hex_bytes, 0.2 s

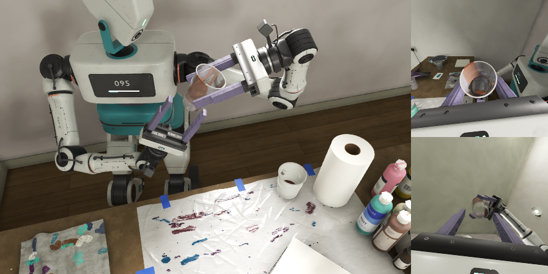R -54 555 609, 50 -87 -4, 87 50 3, 85. L -28 490 600, -92 36 -15, -22 -17 96, 69. Camera 1652, -1 74 68, 100 1 0

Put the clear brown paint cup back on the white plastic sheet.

80080080080080080056C89176267A87E801792786
